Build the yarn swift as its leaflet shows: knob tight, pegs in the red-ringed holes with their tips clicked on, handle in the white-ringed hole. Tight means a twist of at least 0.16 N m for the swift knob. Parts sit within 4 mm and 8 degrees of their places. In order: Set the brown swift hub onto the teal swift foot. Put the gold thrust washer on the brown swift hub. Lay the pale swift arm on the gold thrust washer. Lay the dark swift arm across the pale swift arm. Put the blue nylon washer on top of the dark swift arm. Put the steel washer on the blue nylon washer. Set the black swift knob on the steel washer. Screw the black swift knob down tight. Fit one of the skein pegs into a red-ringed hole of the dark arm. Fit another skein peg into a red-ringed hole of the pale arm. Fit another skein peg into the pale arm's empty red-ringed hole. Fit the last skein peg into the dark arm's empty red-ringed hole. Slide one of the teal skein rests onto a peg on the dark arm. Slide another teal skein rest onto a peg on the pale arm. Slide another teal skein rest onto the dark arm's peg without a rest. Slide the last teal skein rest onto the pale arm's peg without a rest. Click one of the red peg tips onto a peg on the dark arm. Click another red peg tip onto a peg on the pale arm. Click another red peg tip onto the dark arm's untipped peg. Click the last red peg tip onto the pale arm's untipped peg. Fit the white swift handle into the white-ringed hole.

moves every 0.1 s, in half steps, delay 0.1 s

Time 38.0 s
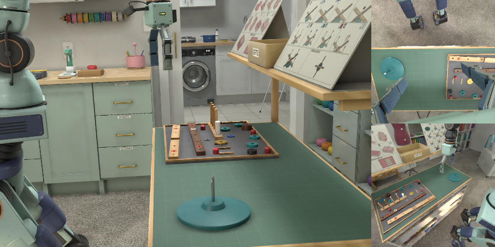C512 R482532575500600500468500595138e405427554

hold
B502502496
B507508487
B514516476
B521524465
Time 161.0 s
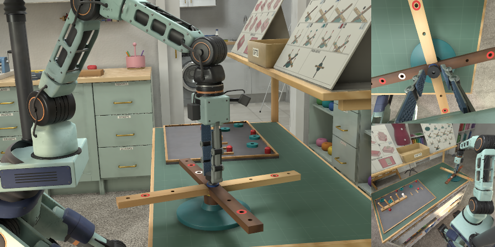C512 R515586501500600500550500413045e444485541

R500500500500396500500e485504476
R500500500500394500500
R499500498500394500500
R500500500500394500500
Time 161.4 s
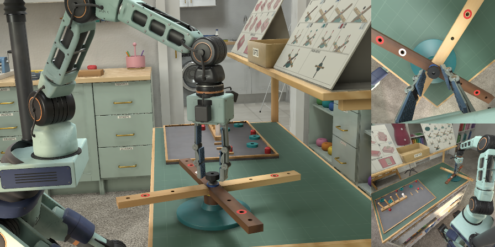C512 R515586501500600500593500464045e441486538

R500500500500396500500
R500500500500396500500e486506473
R500500500500396500500
R500500500500396500500
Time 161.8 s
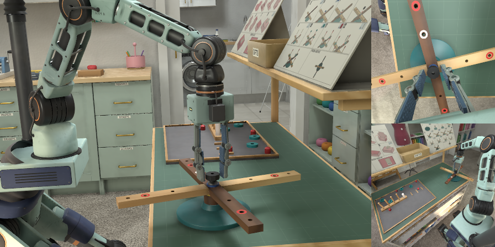C512 R515586501500600500587500549045e438487532

R501500502500394500500
R500500500500396500500
R499500498500394500500e487512471
R500500500500394500500
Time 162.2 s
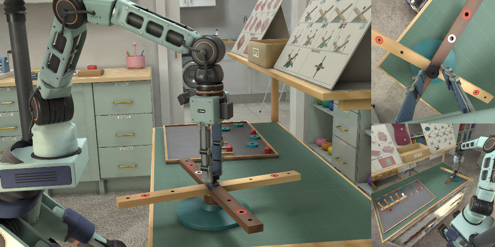C512 R515586501500600500526500596045e436489527

R500500500500396500500
R500502500500398500500
R500500500500396500500
R500500500500394500500e487518471
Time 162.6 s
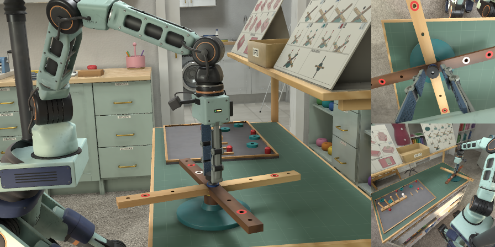C512 R515586501500600501450500587045e433491522

R500500500500396500500
R499500498500396500500
R500500500500396500500
R500500500500396500500e487522471
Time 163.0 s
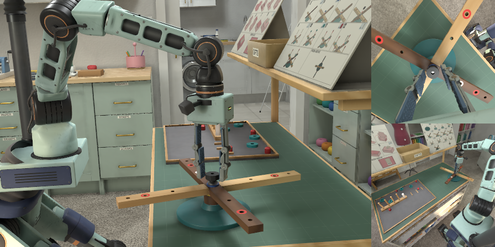C512 R515586501500600501407499536045e431494518

R500500500500396500500
R500502500500398500500
R500502500500418500500
R500500500499460498500
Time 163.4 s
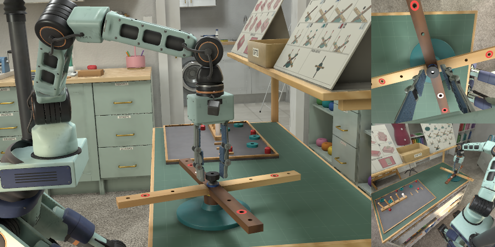C512 R515586501499600501409500459045e430499512

hold
R500500500500500500500
R499500498501500502477
R500500500
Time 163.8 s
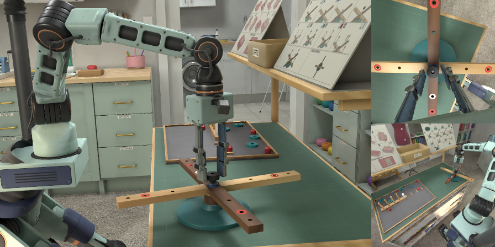C512 R515586501500600500417500444045e429500511

hold
hold
hold
hold
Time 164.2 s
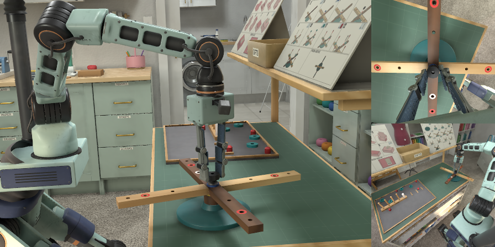C512 R515586501499600501418500443033e429500511

R500500500500524500500
R500500500500566500500e501490511
R500500500500596500500
R500500500500604500500
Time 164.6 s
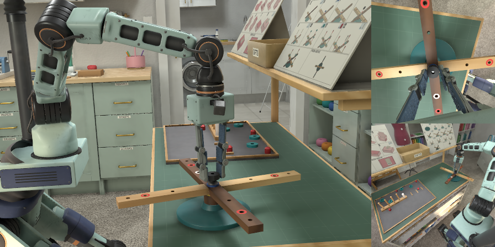C512 R515586501500600501404500472033e430498513

R498500501500606500500
R498500501500606500500
R498500501500604500500e509484522
R498500501500604500500
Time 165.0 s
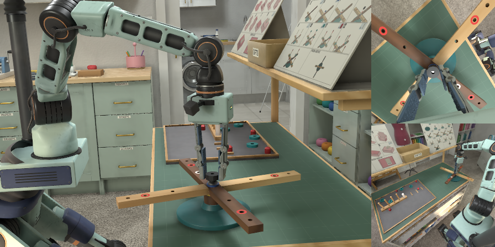C512 R515586501500600501413500549033e432493519

R498500501500604500500
R498500501501606502500
R498500501501602502500
R496500502501606502500
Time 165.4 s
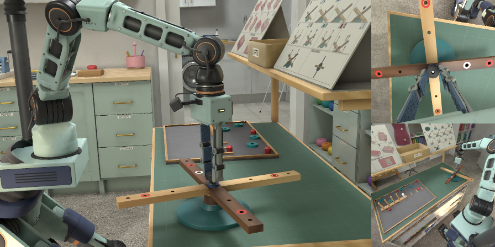C512 R515586501500600501472499596033e435490525

R496500502501606502500e510490520
R496500502501604502500
R496500502501606502500
R497500504501602502500
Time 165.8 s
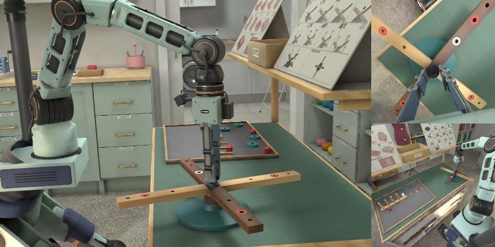C512 R515586501500600500540500592033e436488529

R497500504503606501500
R497500504503604501500e509496518
R497500504503604501500
R497500504502604499500
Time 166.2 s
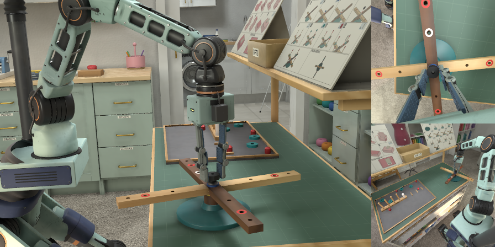C512 R515587501500600500596500528033e440486535

R497500504500606500500
R499500503500604500500e511496517
R500500504500606500500
R500498504500604500500
